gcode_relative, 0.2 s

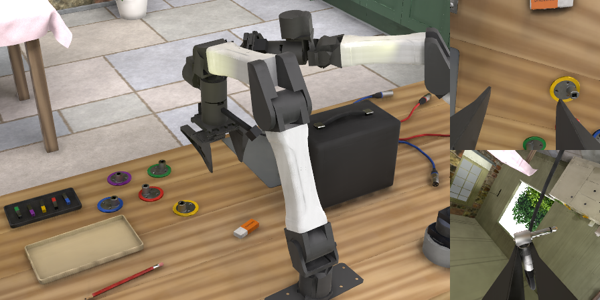R 606 143 247, 76 63 -13, -53 50 -68, 13. L 397 294 116, 2 0 -100, 0 100 0, 75. Camera -696 940 924, 73 -43 -52, -52 -85 -2

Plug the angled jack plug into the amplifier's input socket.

T1 G91 G1 X-2.8 Y5.1 Z7.1 A1.1 B-1.3 C0.4 S2.6
